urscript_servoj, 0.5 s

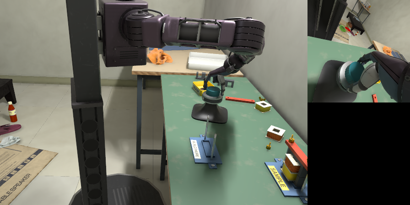R joints 96 42 -118 102 -49 53 99, 409 -84 913, 0 0 -100, -48 88 0, 67, tips 12 -1 104, 19 79 106, 5 79 105, -8 34 50, -18 33 46. Torso joints 673. Base. Camera -135 -960 1338, 27 85 -44, 96 -29 4
servoj([1.6804, 0.7333, -2.0549, 1.7727, -0.8632, 0.9301, 1.7236])
rq_move(43)
set_thumb([0.012, -0.001, 0.104])
set_index([0.019, 0.079, 0.106])
set_middle([0.005, 0.079, 0.105])
set_ring([-0.008, 0.034, 0.050])
set_little([-0.018, 0.033, 0.046])
set_torso([0.673])
set_base([0.000, 0.000, 0.0000])

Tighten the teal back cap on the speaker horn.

servoj([1.7571, 0.3657, -2.2090, 1.5235, -0.7825, 1.4074, 0.8456])
rq_move(50)
set_thumb([0.012, 0.000, 0.105])
set_index([0.019, 0.078, 0.106])
set_middle([0.005, 0.078, 0.105])
set_ring([-0.008, 0.034, 0.053])
set_little([-0.018, 0.033, 0.048])
set_base([0.000, 0.000, 0.0001])
